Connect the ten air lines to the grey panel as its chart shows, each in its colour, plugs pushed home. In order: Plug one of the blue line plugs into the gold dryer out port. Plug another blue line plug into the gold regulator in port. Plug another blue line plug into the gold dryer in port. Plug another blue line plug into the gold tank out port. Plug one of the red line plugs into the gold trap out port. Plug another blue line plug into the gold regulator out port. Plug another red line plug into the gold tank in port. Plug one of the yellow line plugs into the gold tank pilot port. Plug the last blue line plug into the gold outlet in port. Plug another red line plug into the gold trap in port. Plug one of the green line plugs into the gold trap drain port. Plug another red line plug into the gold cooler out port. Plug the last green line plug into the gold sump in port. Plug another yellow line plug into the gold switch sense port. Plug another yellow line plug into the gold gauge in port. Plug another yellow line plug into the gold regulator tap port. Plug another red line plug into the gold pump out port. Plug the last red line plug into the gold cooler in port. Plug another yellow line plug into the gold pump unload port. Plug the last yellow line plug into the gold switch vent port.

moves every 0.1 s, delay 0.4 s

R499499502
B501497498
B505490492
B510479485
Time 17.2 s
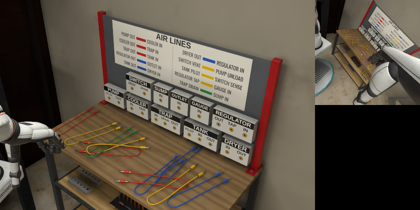C532 R407677450500600501530499595136t521485675i530648677m506649678r482650673l460647646e337634494

B514469478
B518459471
B521452465
B523447462
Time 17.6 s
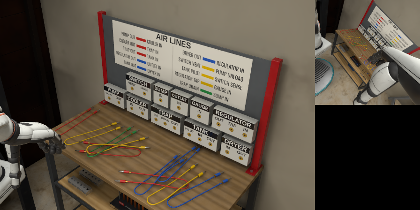C532 R408677449500600501532499595136t521484675i530648677m506649678r482650673l460647646e339634494

B525442458
B525441457
B525440457
R500500501 B525442459
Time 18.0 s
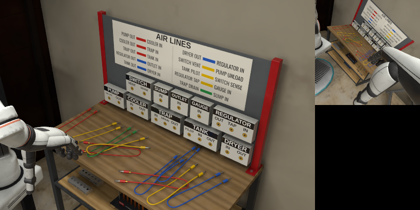C532 R421677443500600501539499592136t521484675i530648677m506649678r482650673l460647646e355634494

B524446461
B521452464
B518458469
B515467476
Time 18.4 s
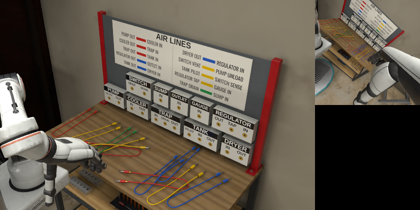C532 R442677429500600501552499585136t521484675i530648677m506649678r482650673l460647646e382634490

B511477483
B506487491
hold
hold
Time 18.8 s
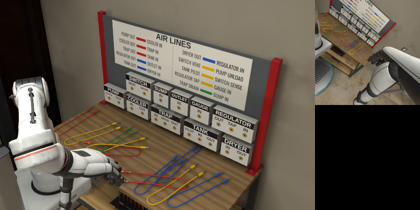C532 R456677418500600501560499580136t521484675i530648677m506649678r482650673l460647646e403634484

hold
hold
hold
hold
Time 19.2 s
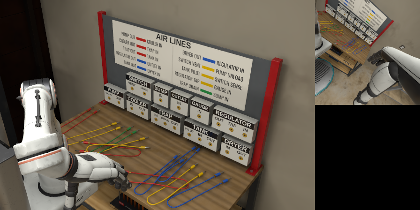C532 R459677415500600501562499578136t521484675i530648677m506649678r482650673l460647646e409634482

hold
R500500502
R500505502e500505500
R500511502e500512500
R500517502e500518500
R500522502e500520500
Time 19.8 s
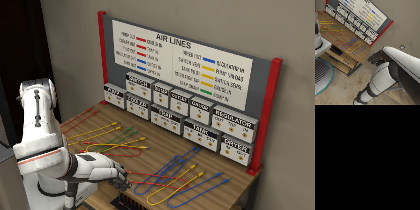C532 R458677415500600501562499578136t521484675i530648677m506649678r482650673l460647646e409634481

R500525502e500521501
R500524502e500521501
R500521502e500521500
R500520502e500521500
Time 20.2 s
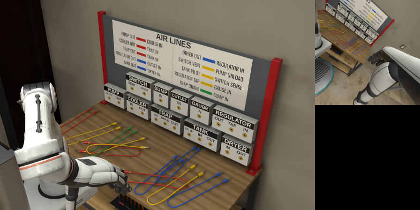C532 R458682415500600501562499578136t521484675i530648677m506649678r482650673l460647646e409639482

R500519502e500521500
R500521502e500521500
R500521502e500521500
R500520502e500521500
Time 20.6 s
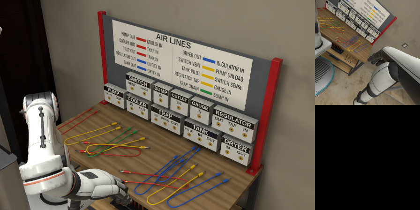C532 R458692415500600501562499578136t521484675i530648677m506649678r482650673l460647646e409648482

R500519501e500521499
R500519501e500521499
R500519502e500521500
R500519502e500521500
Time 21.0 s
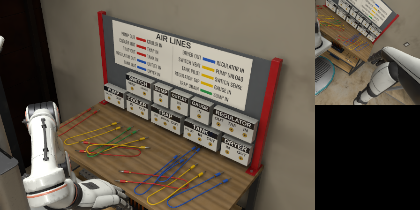C532 R458702415500600501562499578136t521484675i530648677m506649678r482650673l460647646e409657482

R500517502e500521499
R500511502e501518499
R500505502e500510499
hold
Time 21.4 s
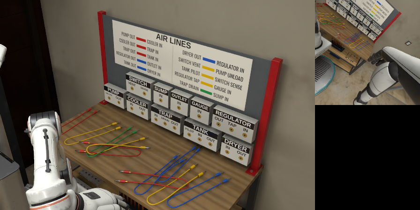C532 R458711415500600501562499578136t521484675i530648677m506649678r482650673l460647646e409666482

hold
hold
hold
hold
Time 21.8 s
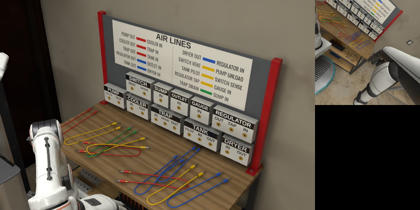C532 R458716415500600501562499578136t521484675i530648677m506649678r482650673l460647646e409674482

Ri499500500m500495500
Ri496500500m500466495r500478502l501493503
Ri494500500m501428470r500439488l503462509
Ri493500499m502428443r503413448l509419487
Rm503455440r504435425l509418448
Rm502484465r503473443l505453435
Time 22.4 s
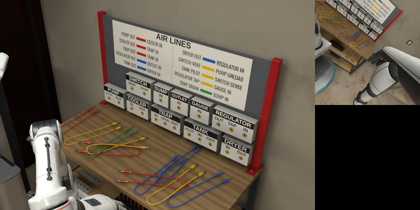C532 R458716415500600501562499578136t521484675i530648677m506649678r482650673l460647646e409673482

Rm501496488l501491458
Rm500498492l501503483
R501500502t500501500i499500500r500501494l501502493
R510504506503501499500t500507501i500495500
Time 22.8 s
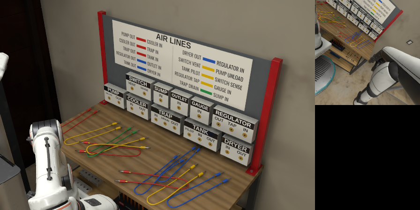C532 R458716415500600501562499578100t521484675i522644678m508567623r485559623l468564632e409673482

R521508511506502498500t500512501i500490500
R534514518510504498500t500516501i500489500
R543518524514507497500t500513500i500489499
R545519526515509497500t500513500i500489500
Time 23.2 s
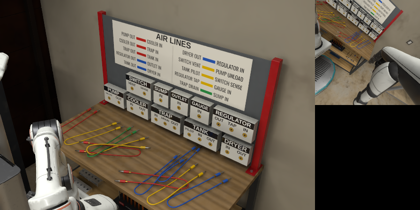C532 R459717415500600501562499578097t522485675i521643678m508562606r486556598l470556586e409673482

R542518526515510498500t500513500i500489500
R538516527515511498500t500513500i500487499
R535516527515512498500t500511500i500488495
R531514527515512499500t500509496i500488487
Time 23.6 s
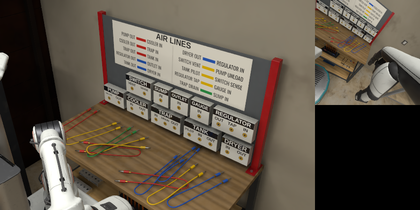C532 R472722423503599516567486573073t522502677i521630678m508562605r486557594l470556584e412674480

R531515528515513500500t500509489i502488480
R531515529514513501500t501510483i502490485
R529514529513513502500t500506487i501497492
R529514530512514502500t500504490i500497498
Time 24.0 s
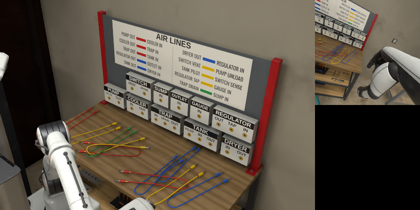C532 R490730435508593537577471557049t522517677i521613676m508562605r486557594l470556584e415675481

R529514532512514503500t501505494
R529515535512514504500t501504496
R530516538511514505500t501503498i500499500
R532517542510515506500t500502499
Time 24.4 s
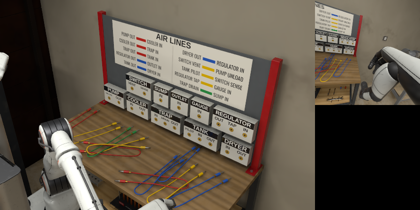C532 R504736448513583555587464534030t523530661i523599657m508562605r486557594l470556584e416674484

R533517544509515506500t500498501i500499500
R533518548508514507500t500501500
R532517548506514507500
R531517549504513507500
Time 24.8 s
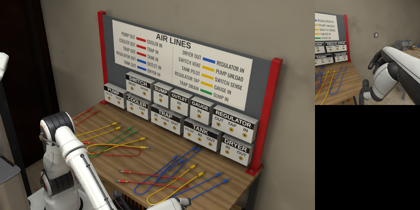C532 R517743464519573566594467509024t523534655i524598656m508562605r486557594l470556584e417672490

R530516549503512507500
R529516549502512507500
R528516549501511506500
R527516549499510506500
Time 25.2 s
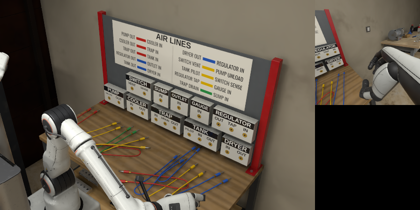C532 R532751484524566571597479487024t523535655i524597656m508562605r486557594l470556584e416670499

R527516550499510506500
R525515549498510505500
R524515548498510505500
R523515548498511505500
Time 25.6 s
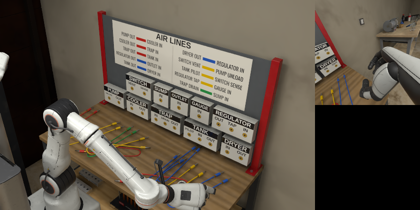C532 R545759505527566570595491471023t523535655i524597656m508562605r486557594l470556584e417669506

R523516548497511504500
R521516548496511504500
R520515546496511504500
R519515545496511503500
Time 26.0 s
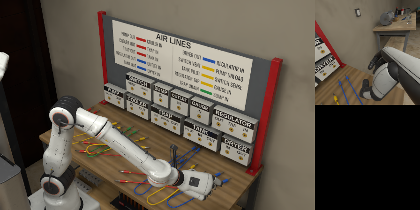C532 R557767526530570565591500459023t523535655i524597656m508562605r486557594l470556584e420669511

R519515544497512503500
R518515543497513502500
R516516541496513502500
R514517538496514501500
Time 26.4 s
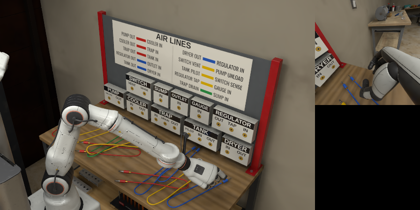C532 R566775546534575556583504445023t523535655i524597656m508562605r486557594l470556584e428672518

R513519535496515501500
R510521531496516500500
R508523528497516500500
R505525520498512501500
